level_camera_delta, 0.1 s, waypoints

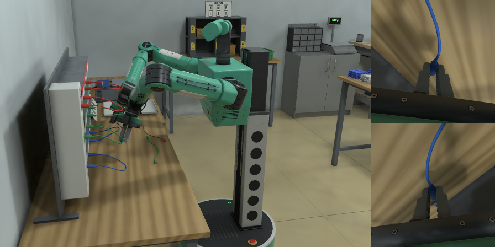R -402 716 2060, -46 89 5, -45 -18 -87, 12. L -304 713 1781, -32 89 -32, 90 18 -40, 12. Base. Camera 822, 0 33 94, 100 0 0

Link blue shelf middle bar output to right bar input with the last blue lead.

R486475498493473503488 L463474521502539504489 B500500500
